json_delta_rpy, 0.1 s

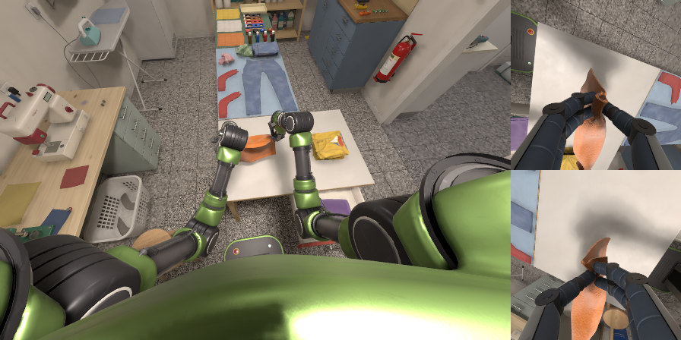R 589 -175 1100, 23 7 -97, -89 -38 -24, 0, tips 0 -9 144, 12 5 146, -12 5 145. L 563 18 1102, 24 0 -97, 95 18 24, 0, tips 0 11 146, 12 -7 147, -12 -6 147. Base. Head -9 63. Camera 96 -10 1743, 45 -7 -89, -15 -99 0

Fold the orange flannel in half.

{}
